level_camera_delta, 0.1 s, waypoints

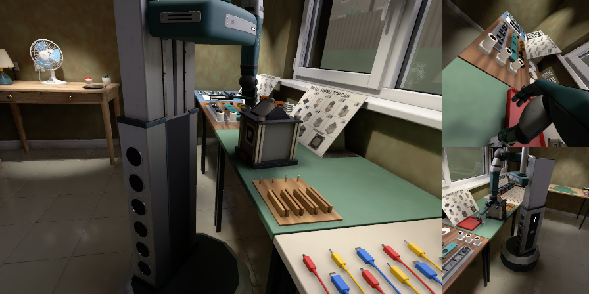R 167 304 1160, 13 99 -3, 26 -1 97, 61, tips 15 9 125, 24 86 126, 7 85 125. Base. Camera 1095, 2 36 93, 100 -5 0

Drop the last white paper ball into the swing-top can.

R518480472500506500508t500495500i500504500m500504500 B500500500
